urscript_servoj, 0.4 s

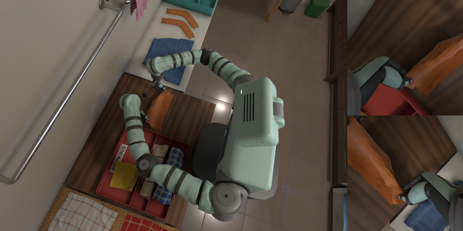R joints 56 54 -40 96 123 -132 93, 459 -243 53, -70 0 -72, 72 0 -70, 0, tips 13 33 103, 18 41 105, 3 43 106. L joints 86 14 -65 58 120 -115 97, 490 -48 47, -73 0 -68, -68 1 73, 0, tips 14 -32 104, 18 -42 105, 4 -41 104. Torso joints 202. Base. Camera 315 278 1024, 4 -38 -92, -95 -31 8
servoj([0.9824, 0.9476, -0.6963, 1.6833, 2.1422, -2.2968, 1.6301]) # right
rq_move(255) # right
set_thumb([0.013, 0.033, 0.103]) # right
set_index([0.018, 0.041, 0.105]) # right
set_middle([0.003, 0.043, 0.106]) # right
servoj([1.5034, 0.2436, -1.1347, 1.0070, 2.0905, -2.0083, 1.6909]) # left
rq_move(255) # left
set_thumb([0.014, -0.032, 0.104]) # left
set_index([0.018, -0.042, 0.105]) # left
set_middle([0.004, -0.041, 0.104]) # left
set_torso([0.202])
set_base([0.000, 0.000, 0.0000])

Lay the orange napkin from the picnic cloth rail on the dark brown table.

servoj([0.9979, 0.9081, -0.7078, 1.5985, 2.1292, -2.3029, 1.5896]) # right
rq_move(254) # right
set_thumb([0.018, 0.067, 0.082]) # right
set_index([0.014, 0.017, 0.090]) # right
set_middle([0.005, 0.030, 0.098]) # right
servoj([1.5067, 0.2026, -1.1246, 0.8968, 2.0922, -2.0109, 1.6307]) # left
rq_move(254) # left
set_thumb([0.018, -0.066, 0.083]) # left
set_index([0.015, -0.017, 0.090]) # left
set_middle([0.004, -0.030, 0.097]) # left
set_base([0.000, 0.000, 0.0001])
